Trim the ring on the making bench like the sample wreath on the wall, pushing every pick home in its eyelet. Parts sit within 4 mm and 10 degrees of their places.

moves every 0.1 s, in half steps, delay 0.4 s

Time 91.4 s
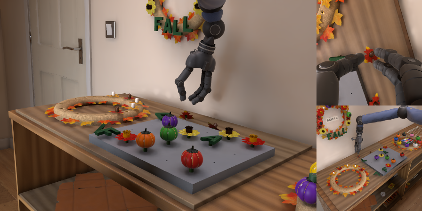C514 R529569560472595514592521534019t500479677i515520678m485520678e524456444

R496500500
R494510502498494498500
R492520504496490500500
R488526507496490500500
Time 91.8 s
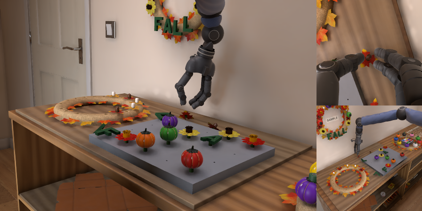C514 R529572561473595514592521533019t500479677i515520678m485520678e523458446

R490526504498494498500
R492518500
R494510498500498500500
R496502498
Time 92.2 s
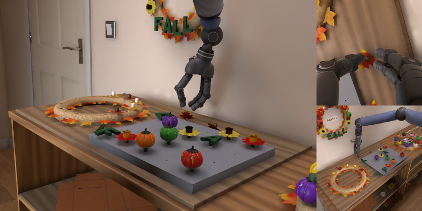C514 R529575562473595512591521536019t500479677i515520678m485520678e521460450

hold
hold
hold
R496496498
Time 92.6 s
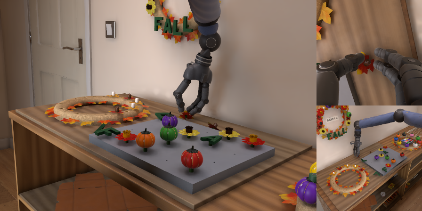C514 R528580563473596510590521539019t500479677i515520678m485520678e518462452

Rt500505500i500495500m500494500
R496500496
R496500494t500505500i500495500m500494500
Rt500501499i500499499m500498499
Rt500504499i500497499m500496499
Rt500505498i500496498m500495498
